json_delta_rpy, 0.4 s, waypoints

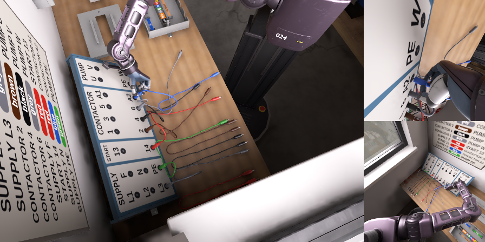R 396 -454 76, 77 37 -53, -64 36 -68, 0, tips 14 29 89, 16 47 91, 5 37 58, -8 34 52, -18 33 47. Base. Camera 750 -201 958, -33 -7 -94, -32 95 4

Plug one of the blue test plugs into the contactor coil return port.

{"arm": {"position": {"x": 9.8, "y": -11.1, "z": -5.8}, "rotation": {"roll": -1.5, "pitch": 0.6, "yaw": -1.1}, "thumb": {"thumb_x": 4.2, "thumb_y": 25.7, "thumb_z": -17.9}, "index": {"index_x": 5.8, "index_y": -23.4, "index_z": -20.9}, "middle": {"middle_x": 0.0, "middle_y": 0.1, "middle_z": -3.0}, "ring": {"ring_x": 0.0, "ring_y": 0.1, "ring_z": -2.9}, "little": {"little_x": 0.1, "little_y": 0.2, "little_z": -2.4}}}
